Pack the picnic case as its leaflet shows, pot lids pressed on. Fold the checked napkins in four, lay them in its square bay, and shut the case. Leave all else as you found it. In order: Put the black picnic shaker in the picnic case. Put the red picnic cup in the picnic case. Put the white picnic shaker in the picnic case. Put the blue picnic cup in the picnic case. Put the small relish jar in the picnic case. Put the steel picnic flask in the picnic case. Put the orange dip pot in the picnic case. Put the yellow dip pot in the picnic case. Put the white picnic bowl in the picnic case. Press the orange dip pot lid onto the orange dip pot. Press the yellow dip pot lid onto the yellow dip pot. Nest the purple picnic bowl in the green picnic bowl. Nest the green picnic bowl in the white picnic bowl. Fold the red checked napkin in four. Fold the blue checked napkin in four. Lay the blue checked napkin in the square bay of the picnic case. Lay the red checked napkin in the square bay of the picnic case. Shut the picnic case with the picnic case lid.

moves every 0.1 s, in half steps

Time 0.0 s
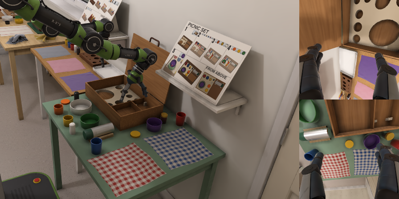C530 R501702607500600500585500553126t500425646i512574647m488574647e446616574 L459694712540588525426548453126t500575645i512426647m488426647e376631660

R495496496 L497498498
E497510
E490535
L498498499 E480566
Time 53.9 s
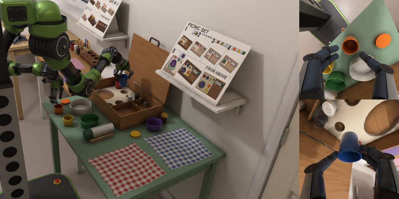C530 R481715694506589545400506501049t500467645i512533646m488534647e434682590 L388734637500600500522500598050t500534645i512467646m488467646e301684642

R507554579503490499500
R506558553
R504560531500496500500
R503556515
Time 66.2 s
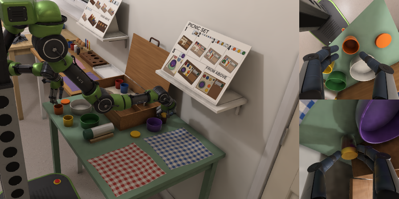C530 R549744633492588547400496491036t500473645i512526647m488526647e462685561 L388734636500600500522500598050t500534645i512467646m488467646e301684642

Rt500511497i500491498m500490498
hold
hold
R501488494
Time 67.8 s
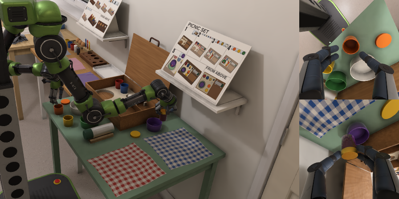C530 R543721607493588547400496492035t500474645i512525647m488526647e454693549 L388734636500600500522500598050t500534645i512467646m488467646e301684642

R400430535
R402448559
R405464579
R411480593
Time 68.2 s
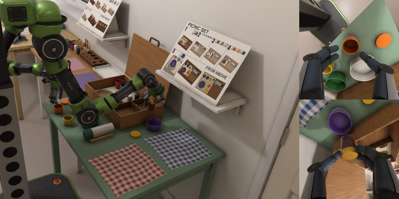C530 R526712618493588546400496492035t500474645i512525647m488526647e445697550 L388734636500600500522500598050t500534645i512467646m488467646e301684642

R418490601
R427496606
R432502609502502501500
R438504612
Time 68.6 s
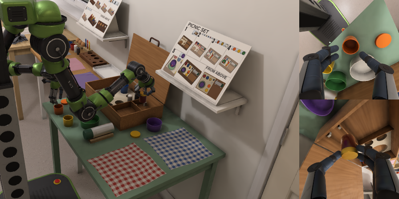C530 R515712636492588546400496492035t500474645i512525647m488526647e441696556 L388734636500600500522500598050t500534645i512467646m488467646e301684642

R441508614
R445510616500502500500
R447510615500504500500
R447510615
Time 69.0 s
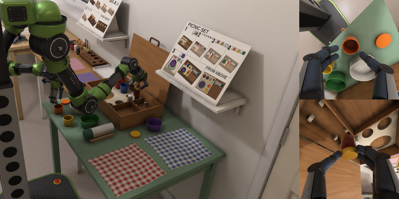C530 R504714660493588546400495494035t500474645i512525647m488526647e441693566 L388734637500600500522500598050t500534645i512467646m488467646e301684642

R447510615500504500500
R449512616
R452516615
R460528604502502501500
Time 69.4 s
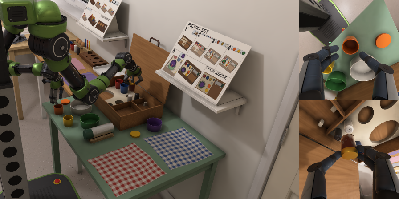C530 R495717681494588546400495495035t500474645i512525647m488526647e441687579 L388734637500600500522500598050t500534645i512467646m488467646e301684642

R471540591
R485550569
R494554549
R497554526
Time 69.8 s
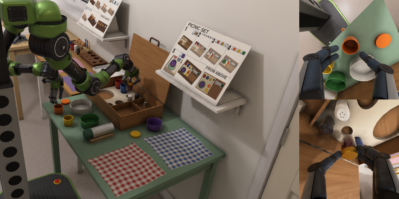C530 R493727694493588546400495496035t500474645i512525647m488526647e441680589 L388734637500600500522500598050t500534645i512467646m488467646e301684642

R499550511
R499542502
R501534498
R501520498
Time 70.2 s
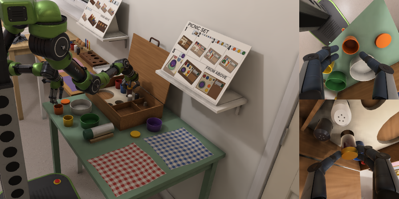C530 R492734696493588547400495496035t500474645i512525647m488526647e442679590 L388734637500600500522501598050t500534645i512467646m488467646e301684642

R501508498
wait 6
R500496496
hold
hold
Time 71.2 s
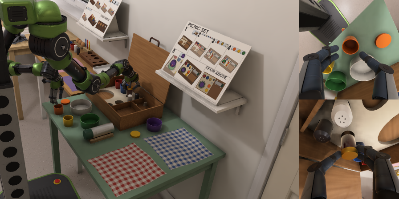C530 R493735695494588547400495496035t500474645i512525647m488526647e442679590 L388734637500600499522501598050t500534645i512467646m488467646e301684642

hold
hold
R499502497
R499506497
R499510497
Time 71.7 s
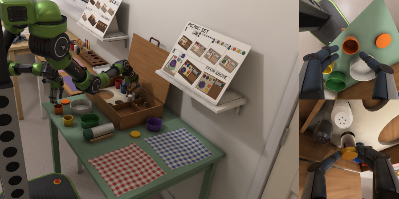C530 R493736695494588547400495496035t500474645i512525647m488526647e442679590 L388734637500600499522501598050t500534645i512467646m488467646e301684642

R499510497
R499510497
R499510497
R499510497
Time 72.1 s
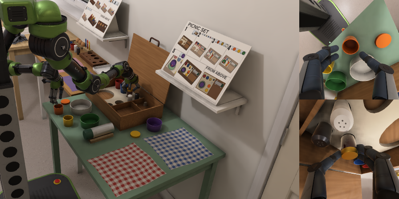C530 R493738695494588547400495496035t500474645i512525647m488526647e442679591 L388734637500600500522501598050t500534645i512467646m488467646e301684642

R499510497
R499510497
R499508497
R499508497
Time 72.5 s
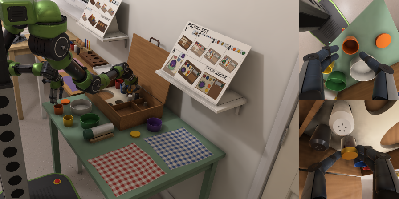C530 R493741695494588547400495496035t500474645i512525647m488526647e442679591 L388734637500600500522501598050t500534645i512467646m488467646e301684642

R499508497
R499508497
R499506497
R498504499
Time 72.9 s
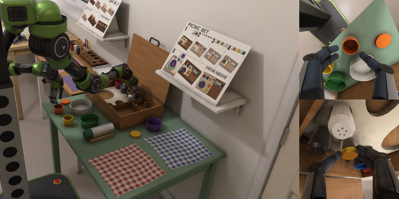C530 R493742695494588547400495496035t500474645i512525647m488526647e442678591 L388734637500600499522501598050t500534645i512467646m488467646e301684642

R498502499
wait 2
R499502497t500508498i500493498m500493497
Rt500503499i500498499m500497499
Rt500499500i500501500m500501500
Rt500498500i500502500m500502500
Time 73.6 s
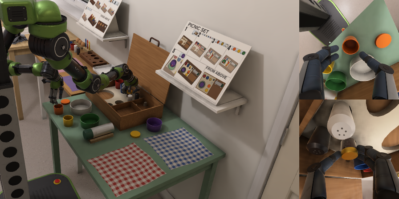C530 R492743696494588547400495496037t500472645i512526647m488526647e442678591 L388734637500600500522501598050t500534645i512467646m488467646e301684642

Rt500497500i500503500m500503500
Rt500496500i500504500m500504500
Ri500504500
Ri500503500m500503500
hold
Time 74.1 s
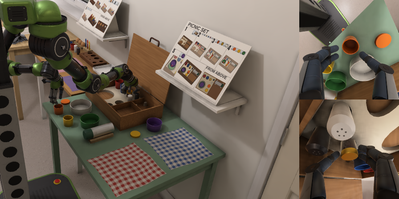C530 R492743695494588547400495496046t500468645i512531647m488531647e442678591 L388734637500600499522501598050t500534645i512467646m488467646e301684642

Rm500501500
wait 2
R501492498 L499494497
R499480497e500482500 L499482497e499482497
R499462497e500464500 L499464497e499464497
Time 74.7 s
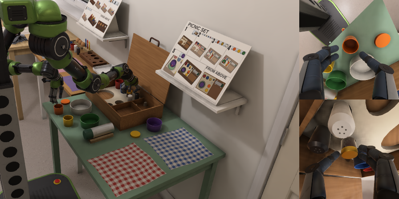C530 R492741695494588547400495496047t500468645i512531647m488531647e442678591 L388732637500600499522501598050t500534645i512467646m488467646e301683642

R499446497e500450500 L499448497e499452497
R499440497e500450500 L499442497e499450497
R499440497e500450500 L499442497e501452498
R499450497e499450502 L499450497e499452497
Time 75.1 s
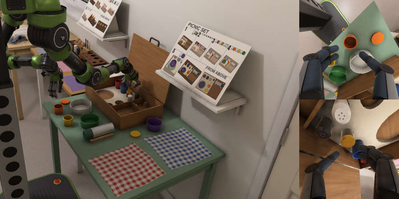C530 R492731695494588547400495496047t500468645i512531647m488531647e442669591 L387722637500600500522501598050t500534645i512467646m488467646e301674642

R499466497e501452503 L499466497e499456497
hold
L499496497
hold
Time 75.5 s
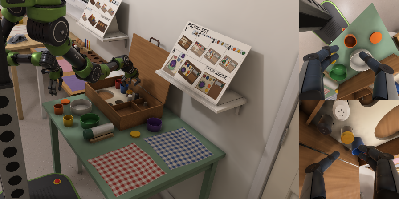C530 R492728695494588547400495496047t500468645i512531647m488531647e442663591 L387719637500600499522501598050t500534645i512467646m488467646e301669642

hold
hold
R499490481498500499500t500495500i500504500m500504500
R495482463496500498500t500487500i500513500m500513500
R493472446494498499500t500487500i500513500m500513500
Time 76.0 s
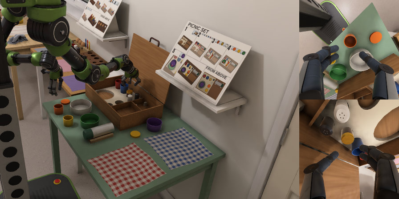C530 R492727694494588546400495496051t500465645i512533647m488534647e441665589 L388719637500600499522501598050t500534645i512467646m488467646e301669642

R489468433493498501500
R487466418490500501500
R484470403489504503500
R481476388488512505500
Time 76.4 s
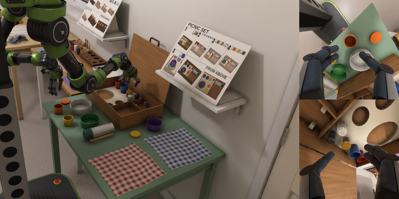C530 R490721679494591541400495497073t500454645i512545647m488545647e437674578 L387719637500600499522501598050t500534645i512467646m488467646e301669642

R479484378486518509500
R477490374485522510500
R475494373484524512500
R476498371484524512500
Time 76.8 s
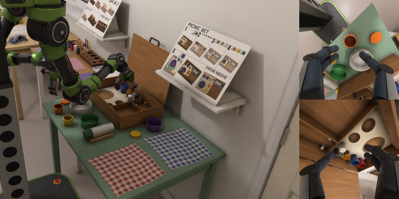C530 R485719657493594535401489510074t500454645i512545647m488545647e432681565 L387719637500600499522501598050t500534645i512467646m488467646e301669642

R476498371484526512500
R476498371484526512500
R476498371483526514500
R474500370485528515500
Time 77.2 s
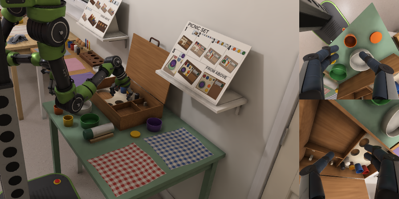C530 R481719637492595528404484524074t500454645i512545647m488545647e426686552 L388719637500600499522501598050t500534645i512467646m488467646e301669641

R471504373486528513500
R468512374486532513500
R464518376488534514500
R461526379490538515500
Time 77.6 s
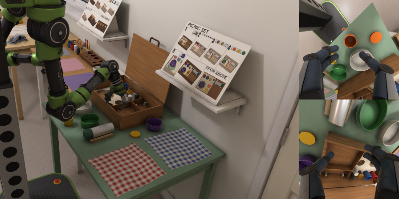C530 R475720611488597523414478546074t500454645i512545647m488545647e419688539 L388719637500600499522501598050t500534645i512467646m488467646e301669642

R456532383491540513500
R455538394492540511500
R455540410493538510500
R456544433493534510500
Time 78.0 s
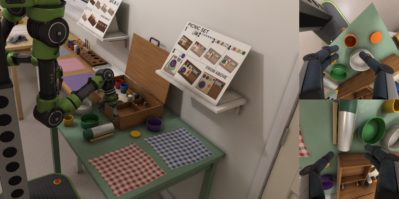C530 R466727592486597522429475566074t500454645i512545647m488545647e409688526 L387719636500600500522500598050t500534645i512467646m488467646e301669642

R461548454494530508500
R463548471494524506500
R469542481496520503500
R481526490499514502500
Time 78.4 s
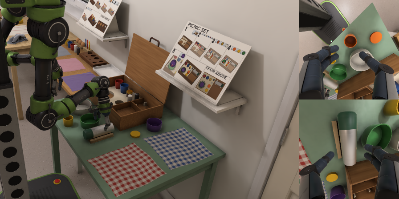C530 R460734586485597521441474577074t500454645i512545647m488545647e404686520 L387719636500600500522500598050t500534645i512467646m488467646e301669642

R491512495
hold
hold
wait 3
R499500502
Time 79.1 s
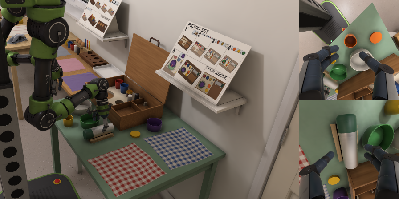C530 R458737585486597522445474580074t500454645i512545647m488545647e404686519 L387719636500600500522500598050t500534645i512467646m488467646e301669642

hold
hold
hold
R498506499t500504500i500496500m500496500
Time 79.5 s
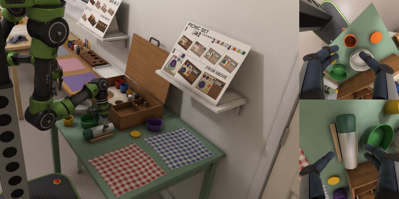C530 R458737585486597522445474579074t500454645i512545647m488545647e404686519 L387719636500600500522500598050t500534645i512467646m488467646e301669642

R497510501i500498500m500497500
R497518501i500497500m500497500
R498522504499498502500t500504500i500497500m500497500
R498528504t500500501i500498500m500499500
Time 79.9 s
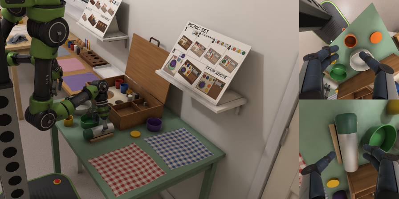C530 R458740586485597521445474579066t500458645i512542647m488541647e404686519 L387719636500600500522500598050t500534645i512467646m488467646e301669642

R497530505
R495528504t500499500
R496524503
R496518503
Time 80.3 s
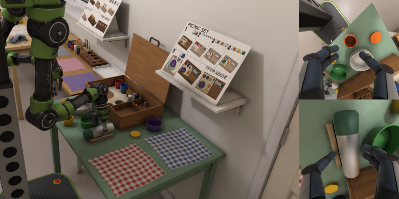C530 R457745587485597521445474579066t500458645i512541647m488541647e405686520 L387719636500600500522500598050t500534645i512467646m488467646e301669642

R497514501
hold
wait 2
Rt500504500i500496500m500496500
Rt500505500i500495500m500495500
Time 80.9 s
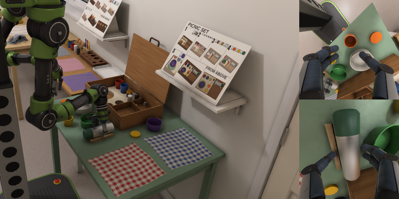C530 R457747587485597521445474579066t500458645i512541647m488541647e405686520 L387719636500600500522500598050t500534645i512467646m488467646e301669642

Rt500505500i500495500m500495500
Rt500505500i500495500m500495500
Rt500505500i500495500m500495500
Rt500505500i500495500m500495500
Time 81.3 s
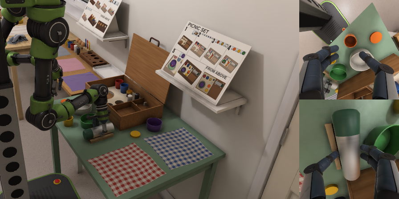C530 R457747587485597521445474579053t500464645i512535647m488535647e405686520 L387719636500600500522500598050t500534645i512467646m488467646e301669642

Rt500505500i500495500m500495500
Rt500503500i500498500m500498500
Rt500509498i500493499m500493499
Rt500516496i500487497m500488497
Rt500517495i500486497m500486497
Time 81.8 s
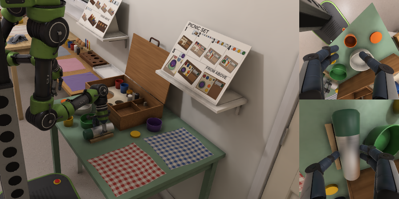C530 R457747587485597521445474579048t500468645i512533647m488533647e405686520 L387719636500600500522500598050t500534645i512467646m488467646e301669642

Rt500518495i500484496m500485496
hold
Rt500517496m500485497
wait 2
R501490498
R501480498
R501470498
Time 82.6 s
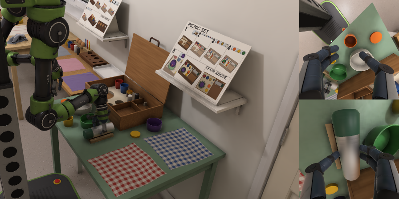C530 R457745587485597521445474579047t500469645i512532647m488532647e405686520 L387719636500600500522500598050t500534645i512467646m488467646e301669642

R501464498
R501454498500498500500
R501446498500494500500
R504442502498486499500
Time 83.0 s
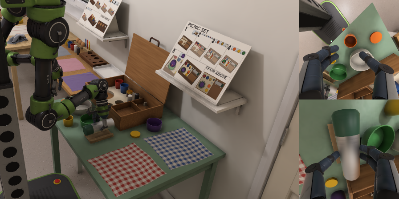C530 R457738587485597521443474578047t500469645i512532647m488532647e405687520 L387719636500600500522500598050t500534645i512467646m488467646e301669642

R505444503498478499500
R508448506499470497500
R510454507499466497500
R510460507497462496500
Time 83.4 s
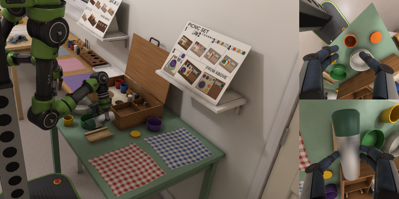C530 R459728588483597517431476568047t500469645i512532647m488532647e406687522 L387719636500600500522500598050t500534645i512467646m488467646e301669642

R510462507497460496500
R512464511497460496500
R515466515497460496500
R518468521498460495500
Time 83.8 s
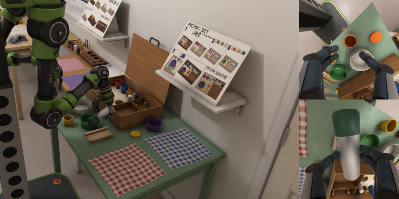C530 R461722590481598511415479549047t500469645i512532647m488532647e409687524 L387719636500600500522500598050t500534645i512467646m488467646e301669642

R519470524499462493500
R523472533500462491500
R527476539499462490500
R533480548499462488500
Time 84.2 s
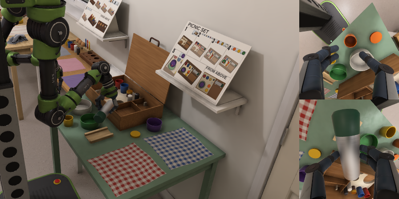C530 R465717595484599506405483527047t500469645i512532647m488532647e412688529 L387719636500600500522500598050t500534645i512467646m488467646e301669642

R537484554500462487500
R540486560501462485500
R541488563501462485500
R543488564500464484500
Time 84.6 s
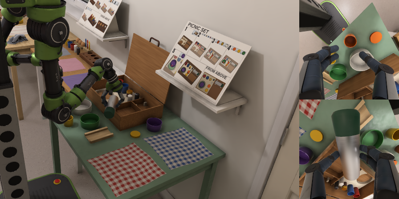C530 R473715606492600502400492503047t500469645i512532647m488532647e417688536 L388719637500600500522500598050t500534645i512467646m488467646e301669642

R546488566501464485500
R549490569502464483500
R552494573503464481500
R557498576505464482500
